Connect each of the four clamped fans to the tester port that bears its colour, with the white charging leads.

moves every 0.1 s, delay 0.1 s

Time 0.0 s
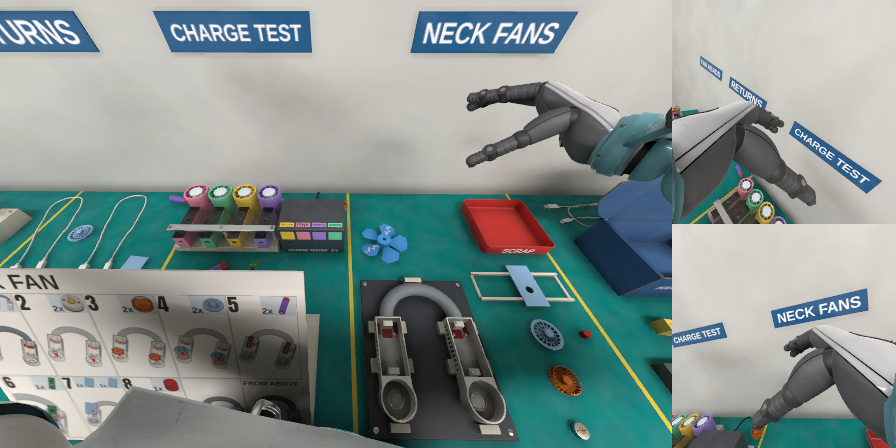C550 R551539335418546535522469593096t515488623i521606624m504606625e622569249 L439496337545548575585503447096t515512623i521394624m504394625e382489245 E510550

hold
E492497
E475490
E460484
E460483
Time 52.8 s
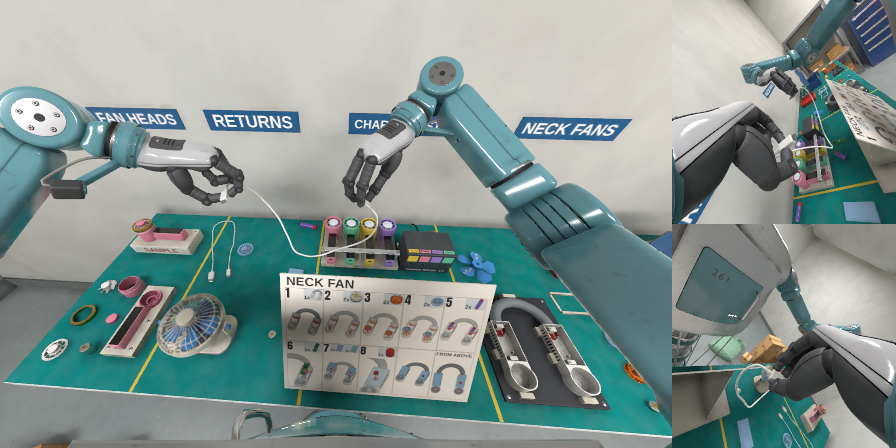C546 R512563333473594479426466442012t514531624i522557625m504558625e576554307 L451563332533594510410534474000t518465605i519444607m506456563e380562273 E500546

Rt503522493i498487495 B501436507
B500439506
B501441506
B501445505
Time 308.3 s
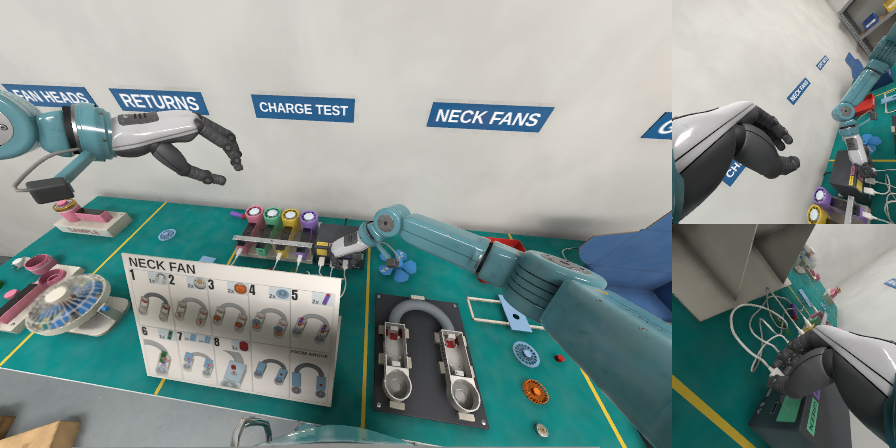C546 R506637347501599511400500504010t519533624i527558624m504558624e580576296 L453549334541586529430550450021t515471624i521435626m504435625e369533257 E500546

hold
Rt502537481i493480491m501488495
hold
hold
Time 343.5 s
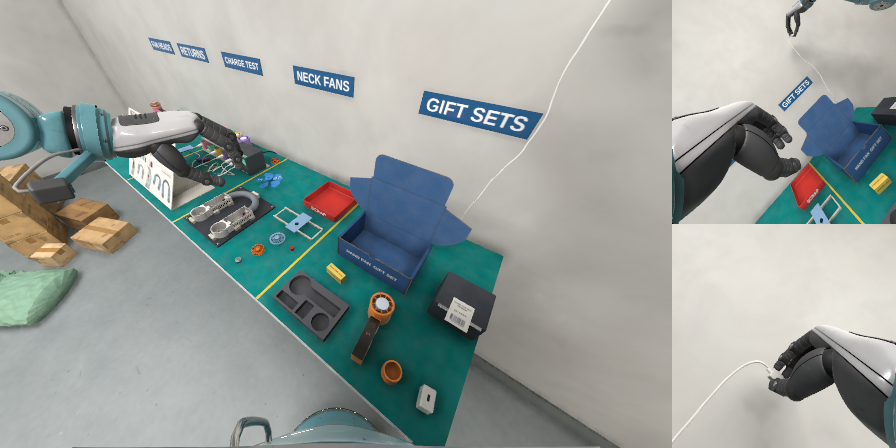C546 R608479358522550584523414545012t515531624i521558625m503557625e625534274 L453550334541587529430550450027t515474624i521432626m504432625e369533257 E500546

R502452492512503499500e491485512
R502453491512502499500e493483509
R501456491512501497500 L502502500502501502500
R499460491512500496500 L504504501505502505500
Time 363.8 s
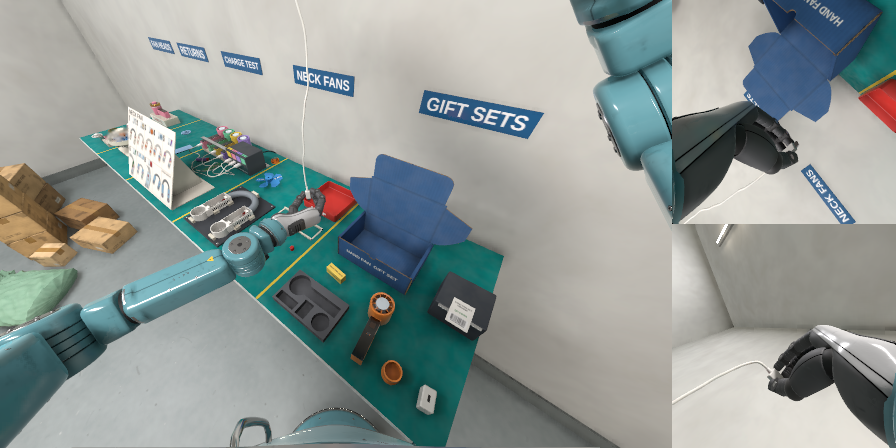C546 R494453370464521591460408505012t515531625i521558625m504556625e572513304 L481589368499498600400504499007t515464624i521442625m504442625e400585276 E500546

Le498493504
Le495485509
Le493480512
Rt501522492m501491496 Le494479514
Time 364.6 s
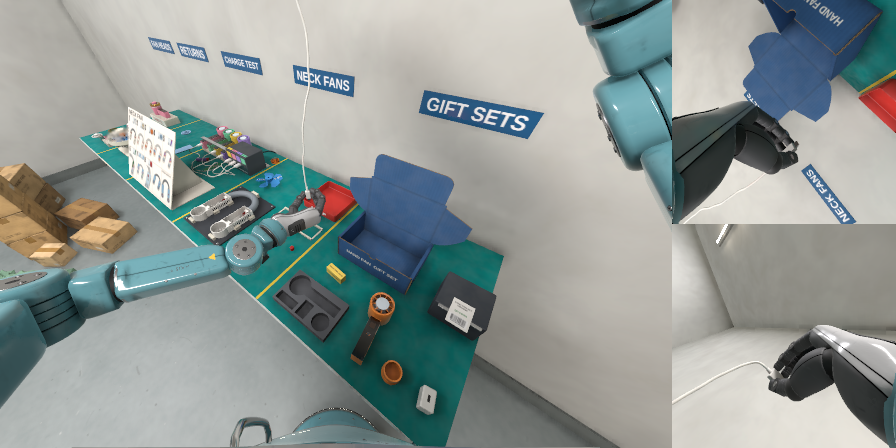C546 R494453370464521591460408505012t515531624i522558625m505557625e572513304 L481589367499497600400504499007t515464624i521442625m504442625e396570285 E500546

Le501476513
hold
hold
hold
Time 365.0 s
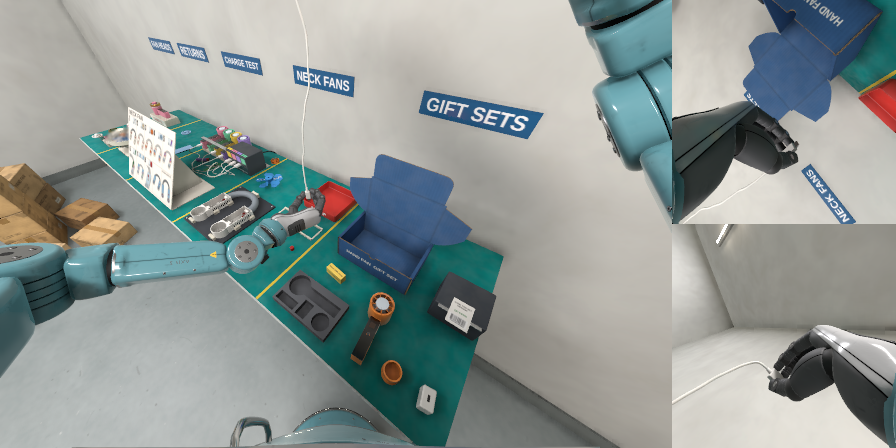C546 R494454370464521591460408505012t515531624i522558625m505557625e572514305 L481590368499498600400504499007t515464624i521442625m504442625e397564288 E500546

L500500500
hold
R501503501499500499500
R503512503498500497500
R506522505496500494500e514504498
R509534508494500492500e519503497
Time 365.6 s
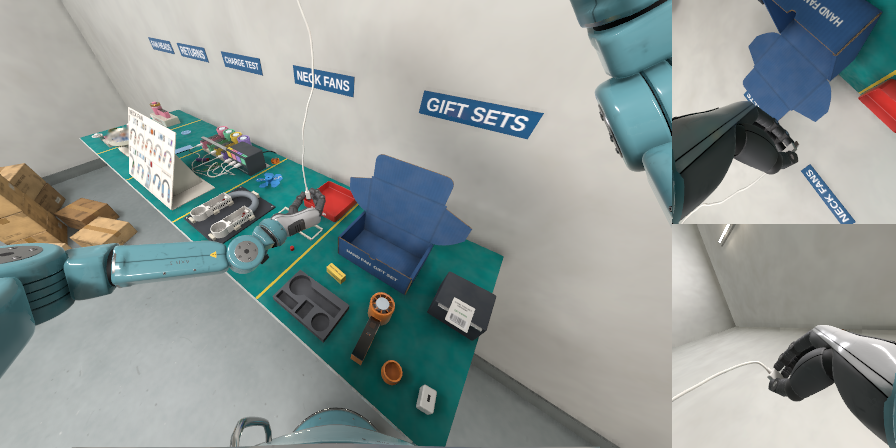C546 R495457371465524590457410507012t515531624i522558625m505557625e575514304 L481590368499498600400504499007t515464624i521442625m504442625e397564288 E500546

R511541510493500490500e522506496
R512545511492500489500
R512546511491500488500 L499499500499499500500
R512547511491500488500t503522493 L498498501497497499500
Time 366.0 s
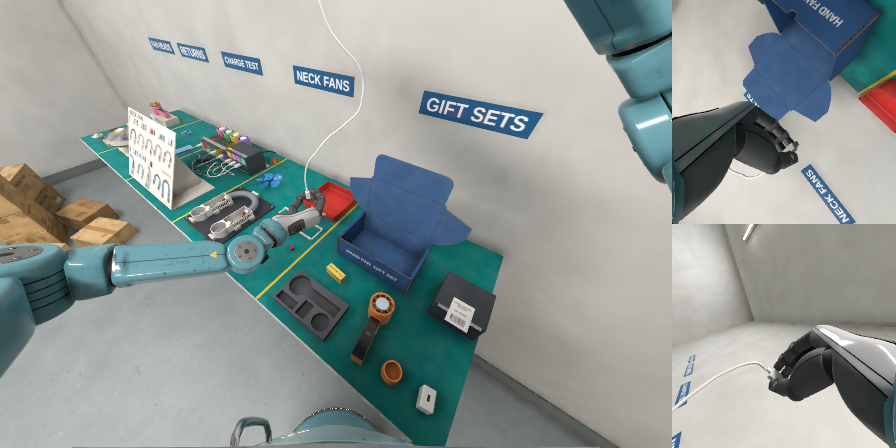C546 R500475375469538587445418516012t515531624i522558625m505557625e583518303 L481590368499498600400504499007t515464624i521442625m504442625e396564288 E500546

R513546511491500488500 L497497501494494499500
R513546511491500488500 L496496502490491499500
R512546511491500489500 L495496502487489498500
R512546511492500489500 L494495502486489498500
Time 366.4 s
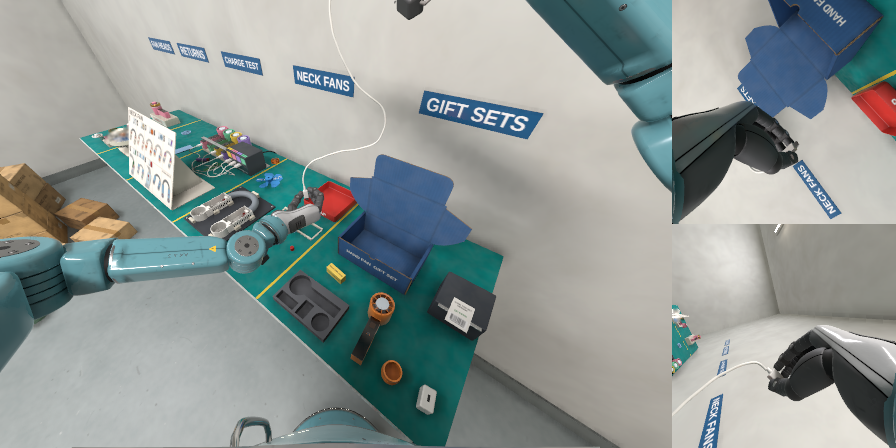C546 R506496379478553582431432526012t515531625i522558625m505556625e589521302 L479589368489509599401505488007t515464624i521442625m504442625e397560291 E500546

R511547511492500488500 L494495503486488498500e506480511
R512547511491500488500e505504499 L493495503485487498500
R511545509491499489500 L493495503485487498500
R510542504492498489500 L493495503486487497500
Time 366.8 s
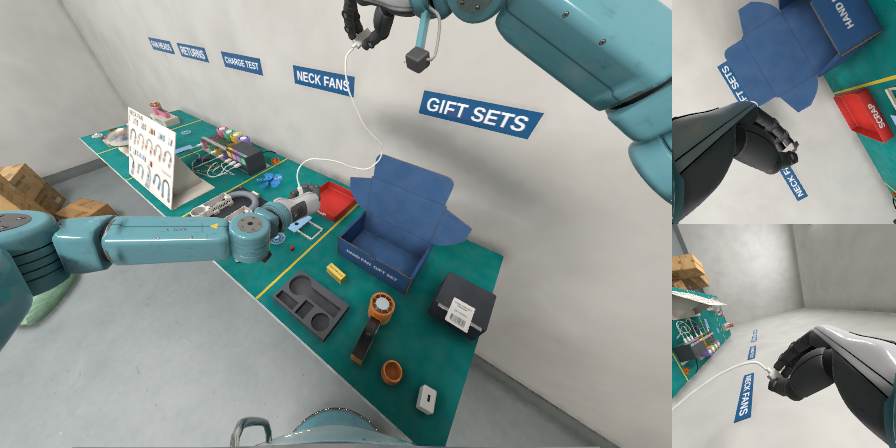C546 R511518384489567573420450533012t515531625i522558625m505556625e591524302 L475587369471532590405503468007t515464624i521442625m504442625e400552295 E500546

R509541500492497489500 L493495503487486496500
R507539495492495490500 L493495504487486496500
R506536491492494491500 L493494504488486495500
R504533488492493492500 L493494504490485494500
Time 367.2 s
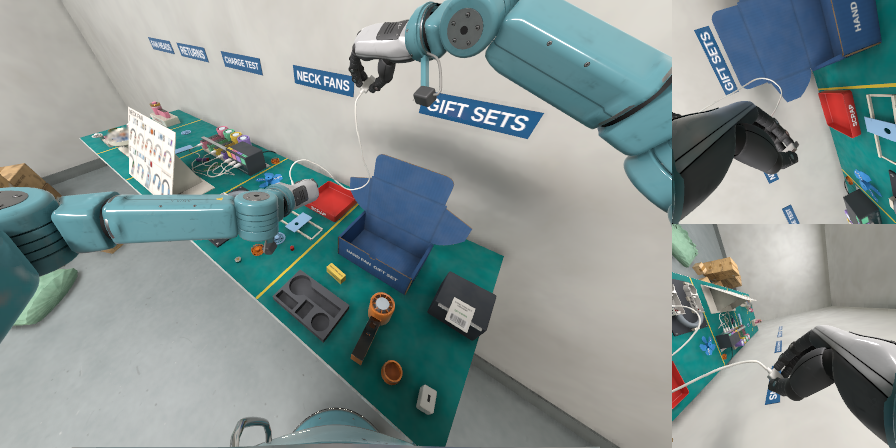C546 R515535382495576565411466532012t515531625i522558625m505556625e593527301 L471586370456550575414501449007t515464624i521442625m504442625e404547298 E500546

R503531486493493493500 L492495503491485494500
R503528484493493493500e508504496 L492495503492485494500
R503527484493493493500 L492495503493484493500t502484494
R502525484494492493500 L492495503494484493500e510495505
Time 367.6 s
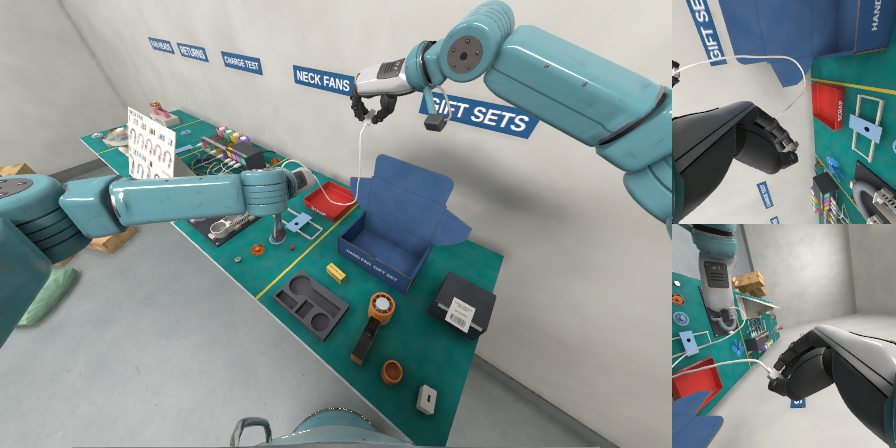C546 R516546376497582558406477526012t515531625i522558625m505556625e595530300 L468584371448561559426502433007t515464624i521442625m504442625e408546300 E500546

R502524485494493494500 L492496503495484493500e508495504
R501519488495495495500 L491495503496484492500
R500513492496496497500 L491495503496484492500
R500506496 L491495502497484492500
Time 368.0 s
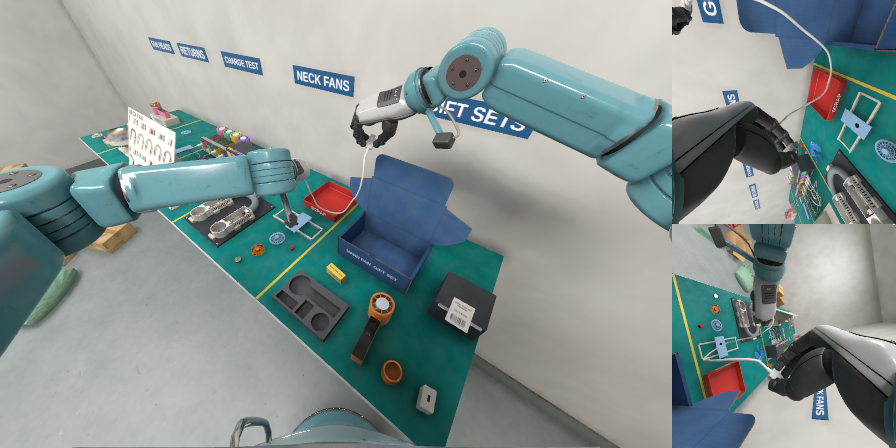C546 R517556370498586551402488518012t515531625i522558625m505556625e596532300 L463582371443572539446504416007t516464624i521442625m504442625e411545302 E500546

L491495502498484492500
L491495502499484491500
L490496501499484491500
L490496500500484491500
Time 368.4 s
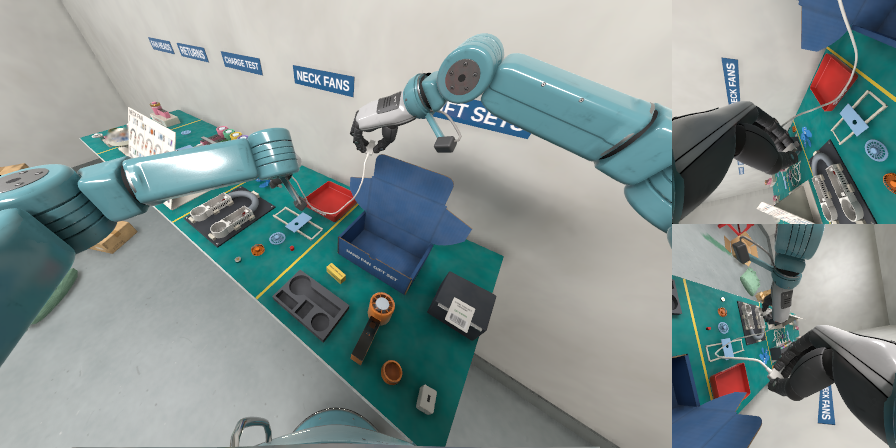C546 R517557370498587550402488518012t515531625i522558625m505556625e597532300 L459581371446581524469507405007t516464624i521442625m504442625e413545303 E500546

L490495500501484491500
L490495499502484491500
L490495499503484490500e498499499
L490495499504484490500
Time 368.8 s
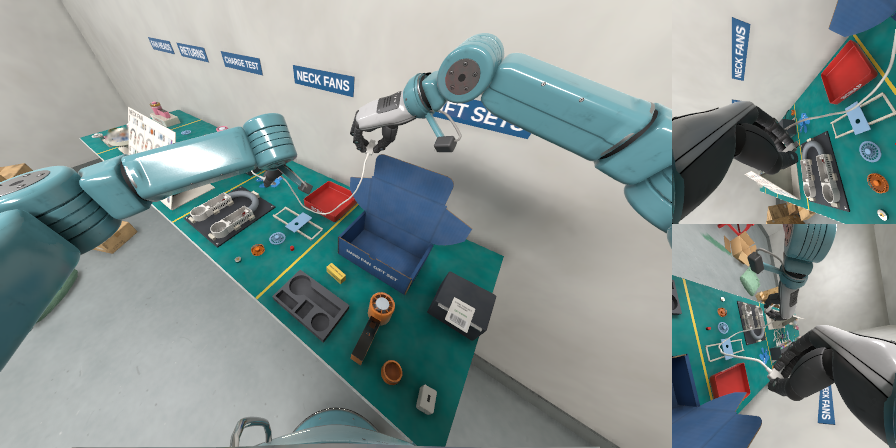C546 R517557370498587550402488518012t515531625i522558625m505556625e597532300 L456579370453587514493512401007t516464624i521442625m504442625e413546302 E500546

L490494498504484490500
L489496497504484490500
L489495497504484490500
L489495497504484490500
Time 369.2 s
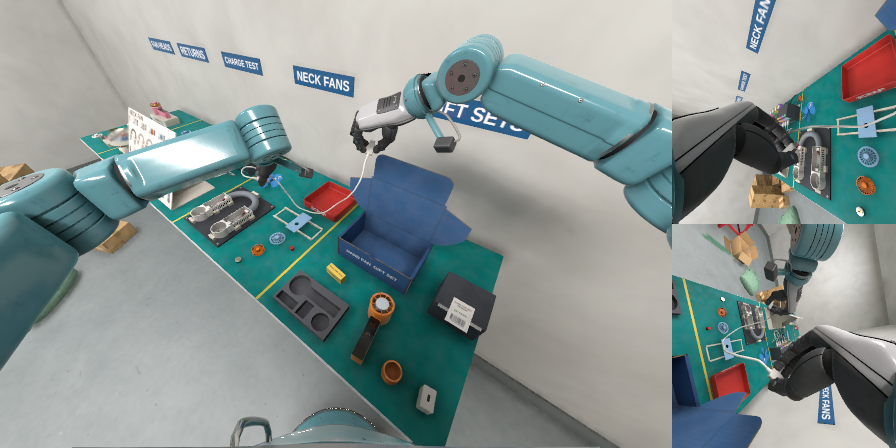C546 R517557370498587550402488518012t515531625i522558625m505556625e597533300 L452578369463592510516517403007t516464624i521442625m504442625e411547302 E500546

L490495497505484490500
L490496496505484489500
L490496496505485489500
L490496495505485489500
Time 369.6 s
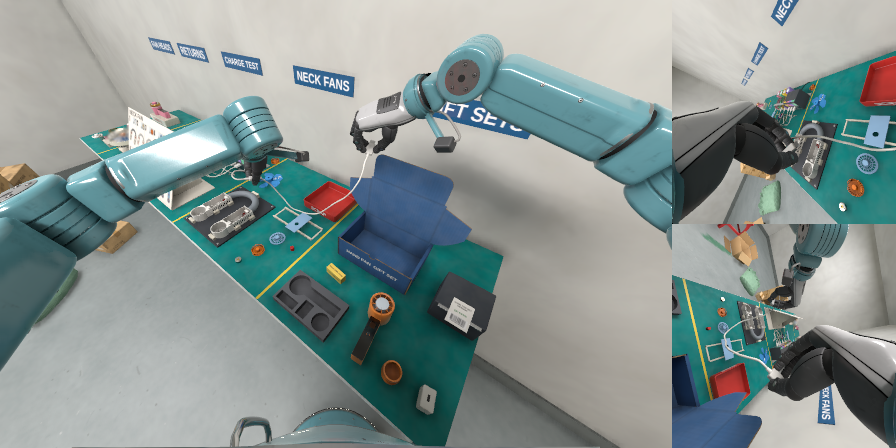C546 R517557370498587550402488518012t515531625i522558625m505556625e597533300 L448576367477597510543519412007t516464624i521442625m504442625e410549301 E500546

L490495495505484490500e495500498
L491495495505484490500
L491495494505485490500
L491495493505484490500
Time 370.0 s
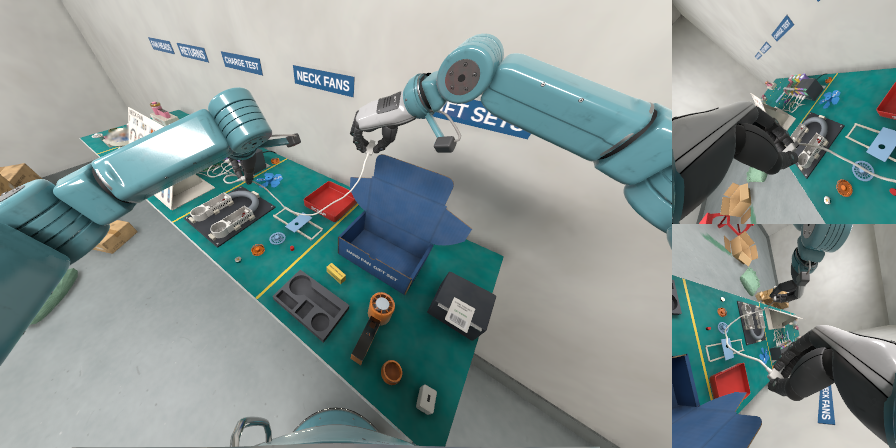C546 R517557370498587550402488518012t515531625i522558625m505556625e597532300 L445574366488598513563518424007t516464624i521442625m504442625e407550299 E500546

L491495493505484490500e495502497
L492495494505484490500e493497497
L492495493505484490500e490488497
L492495492504484491500e489482497
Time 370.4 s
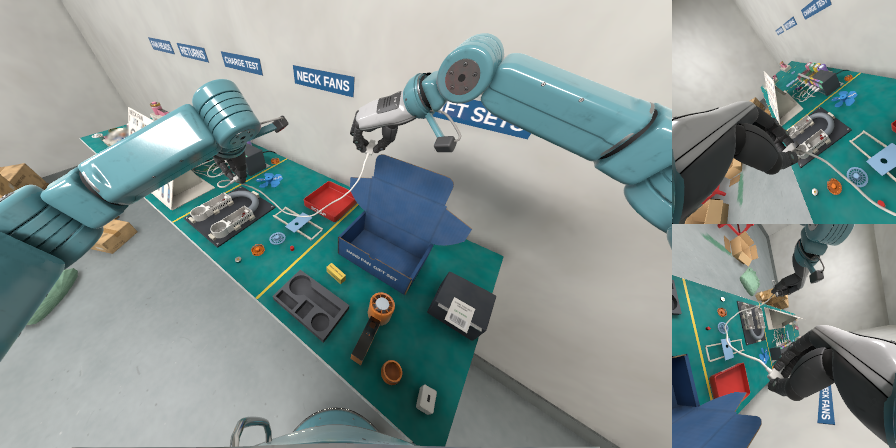C546 R517557370498587550402488518012t515531625i522558625m505556625e597532300 L441572363499598520581512442007t516464624i521442625m504442625e404548298 E500546

L492495493504484491500e490481497
L492495493504484491500e492482497
L493495492504484490500e490483495
L492495492504484490500e491485495
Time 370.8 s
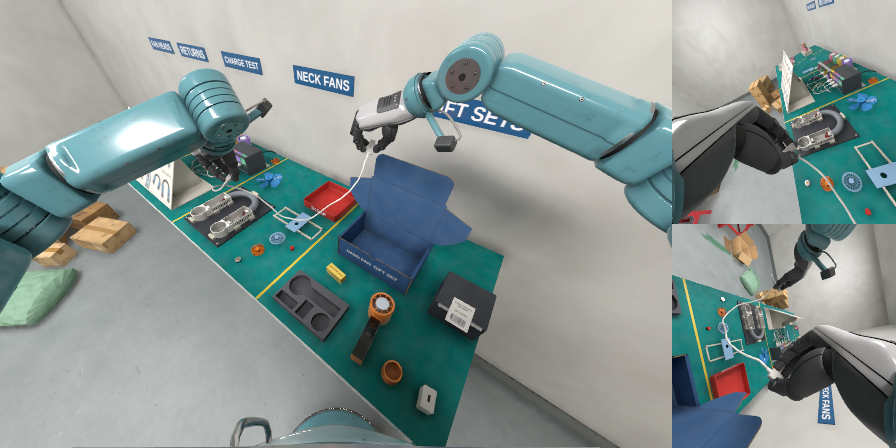C546 R517557370498587550402488518012t515531625i522558625m505556625e597532300 L438569360507596527593504464007t516464624i521442625m504442625e400540296 E500546

L493495493503484491500e493488496
L493496493503485492500e494490496
L495497494503488493500e494492496
L496497496502492495500e496495497
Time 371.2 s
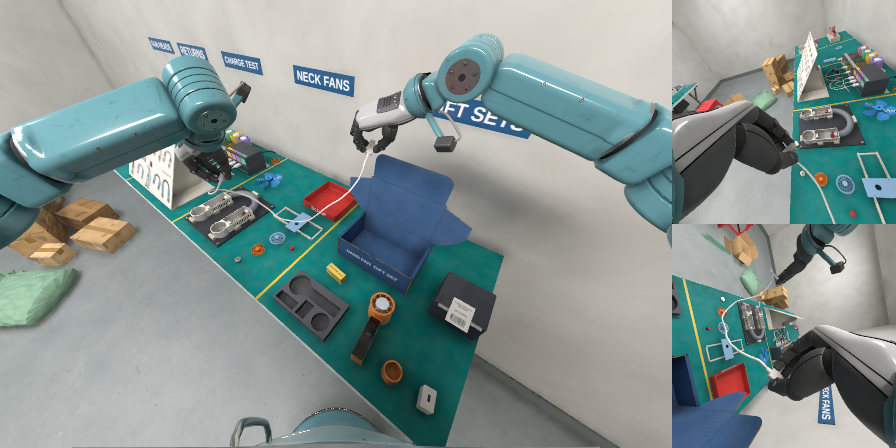C546 R517557370498587550402488518012t515531625i522558625m505556625e597532300 L435567357513593535599491487007t516464624i521442625m504442625e397536295 E500546

L497498498501495497500e497498498
hold
Lt503484494m500508496
hold
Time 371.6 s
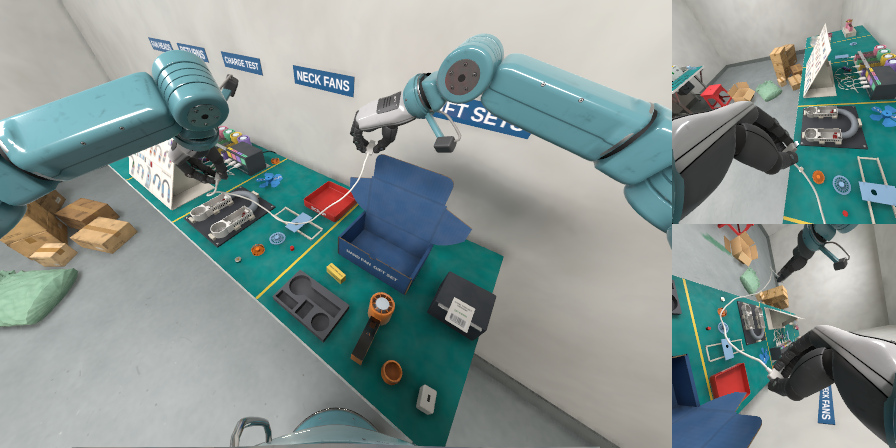C546 R517557370498587550402488518012t515531625i522558625m505556625e597532300 L435567356514592537599488491007t516464624i521442625m504442625e397535294 E500546

hold
hold
hold
Lt501483494m500506497 B501501499
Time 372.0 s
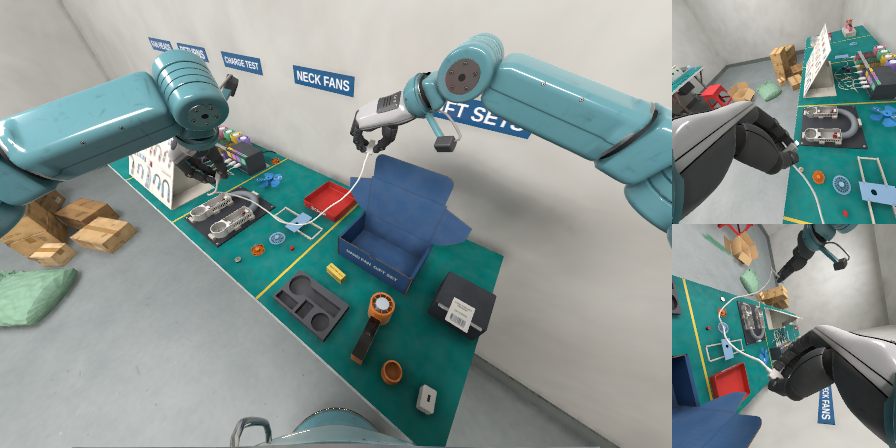C546 R517557370498587550402488518012t515531625i522558625m505556625e597532300 L435567356514592537599489491007t517465624i521442625m504443625e397536294 E500546

B503506495
B506514489
Rt504522492 B510523482
B514531475
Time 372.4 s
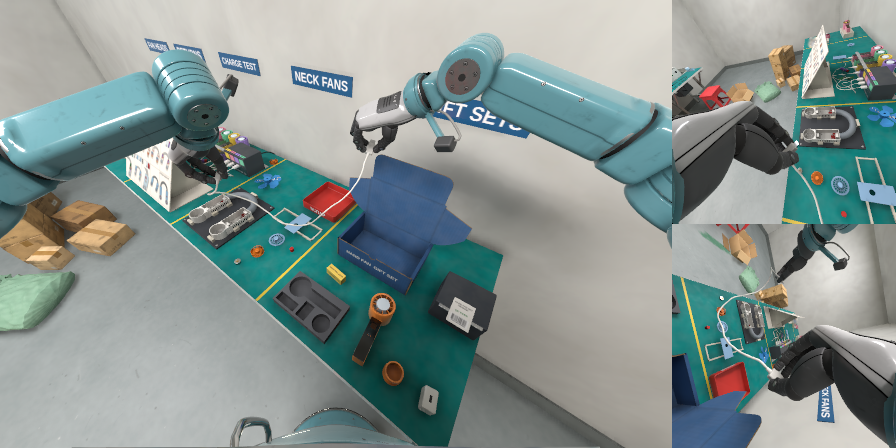C546 R517557370498586550402487518012t515531625i522558625m505556625e595532300 L435566356514592537599489491007t516465624i521442625m503443625e395536296 E500546

B518539469
B522545464
B525550460
B527555456
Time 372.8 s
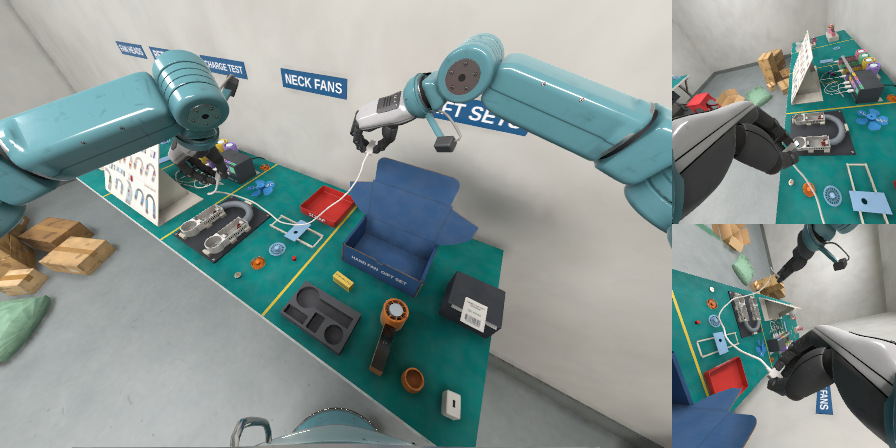C546 R517557370498586550402488518012t517531625i522558625m505556625e596532300 L435567356514592537599489491007t516465624i521442625m503443625e397536295 E500546

Rt501522493 B528558453
B529560452
Lt500483494 B530560451
B530560451
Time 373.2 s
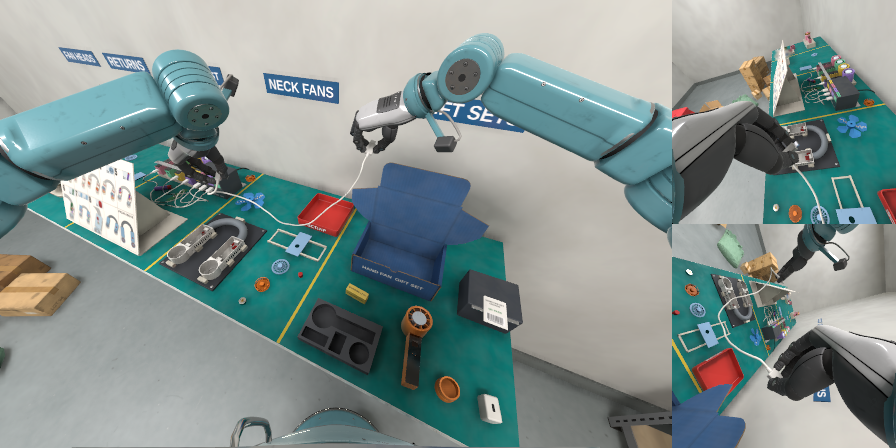C546 R517557370498586550402488518012t517531625i522558625m505556625e595532300 L435567356514592537599489491007t516465624i521442625m503443625e395536298 E500546

B529558453
B528555455
B525551458
B522546462
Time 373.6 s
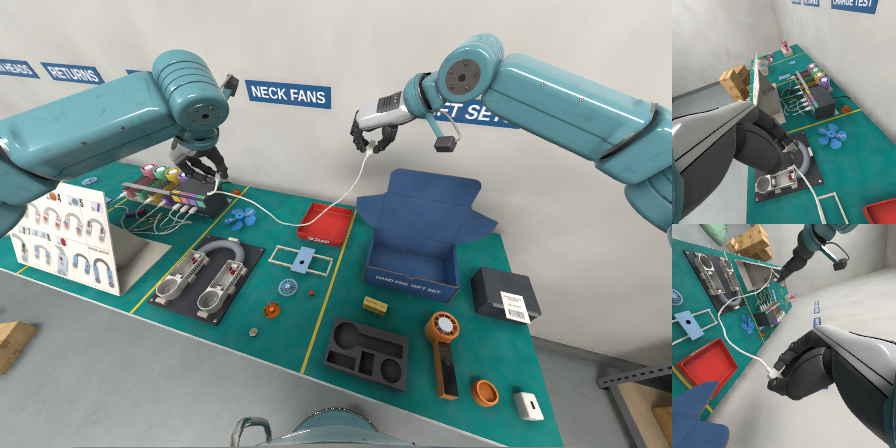C546 R517557370498587550402488518012t516531625i522558625m505556625e595532300 L435567356514592537599489491007t516465624i521442625m503443625e396535297 E500546

B519540468
B516534473
B512526479
B508517486
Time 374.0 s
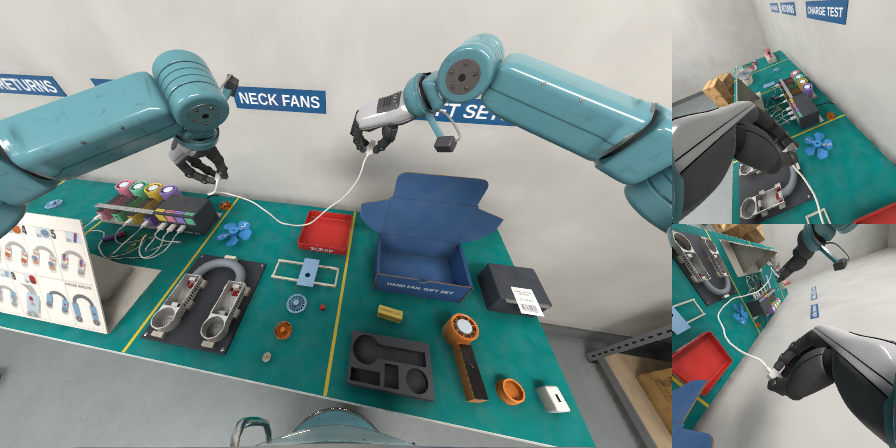C546 R517557370498587550402488518012t516531625i522558625m505556625e597532300 L435567356514592537599488491007t516465624i521442625m503443625e397535294 E500546

B504508494
B501504498
B500507499
B501515498
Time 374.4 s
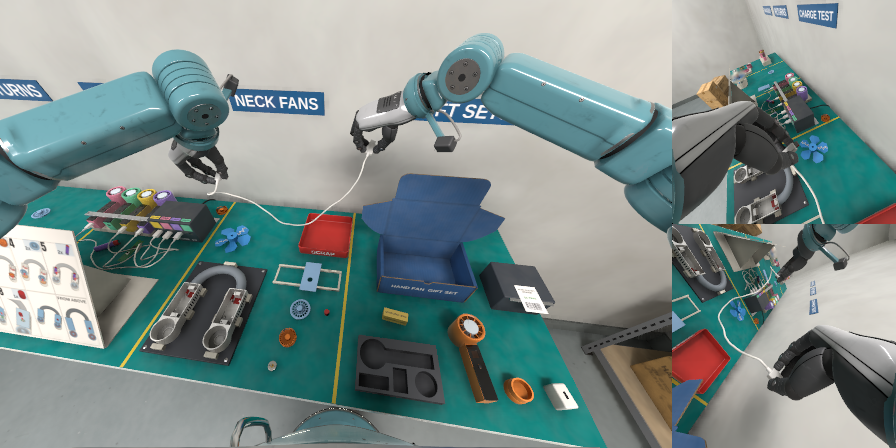C546 R517557370498587550402487518012t516531625i522558625m505556625e596532300 L435566356514592537599489491007t516465624i521442625m503443625e396536294 E500546

B503523496
B504530495
Rt500522492 B505537494
B506544493
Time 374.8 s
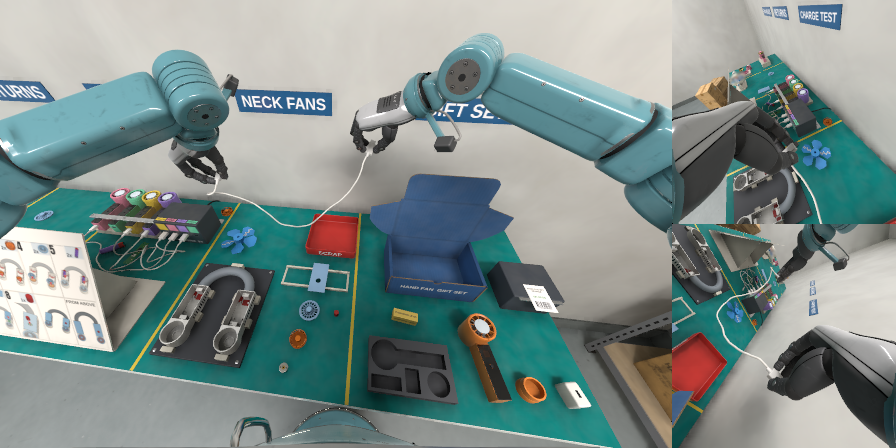C546 R517557370498587550402488518012t516531625i522558625m505556625e594532300 L435567356514592537599489491007t516465624i521442625m503443625e395535295 E500546

B507549491
B507554491
B508558490
Lt500484494m501506498 B508562489
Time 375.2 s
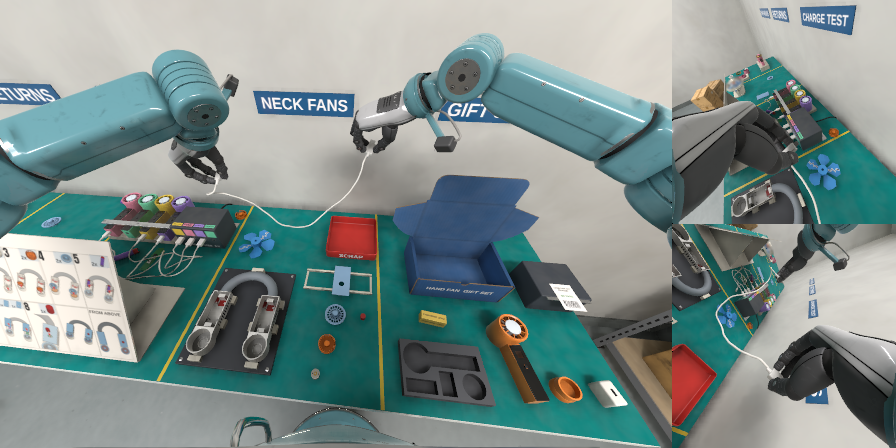C546 R517557370498587550402488518012t516531625i522558625m505556625e593532300 L435567356514592537599489491007t516465624i521442625m503443625e394536295 E500546

B508565489
B509568489
B509569488
B509570488
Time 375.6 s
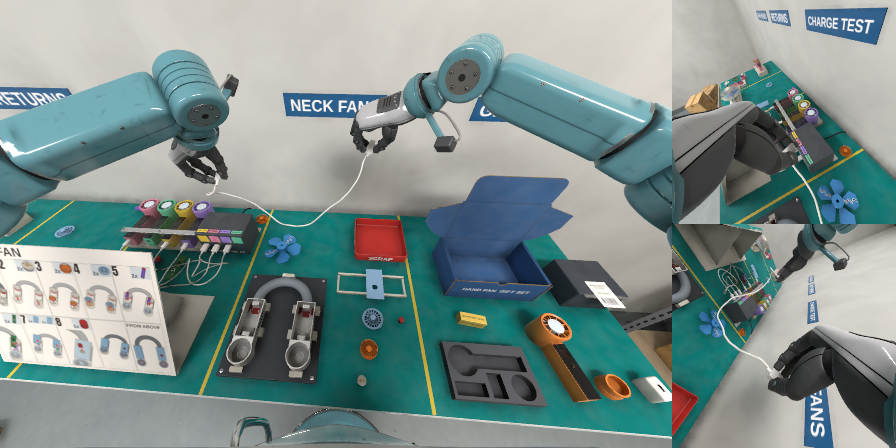C546 R517557370498587550402488518012t516531625i522558625m505556625e597532300 L435567356514592537599489491007t515465624i521442625m504442625e397536294 E500546

B509570488
B510569489
B509567489
B508564489
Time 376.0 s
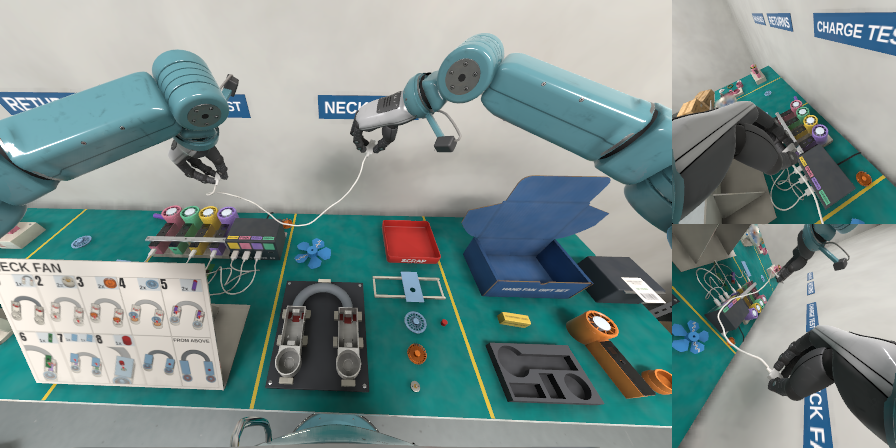C546 R517557370498587550402488518012t516531625i522558625m505556625e593532300 L435567356514592537599489491007t515465624i521442625m504442625e394536295 E500546

B508561489
B508557490
B507552491
B506547492
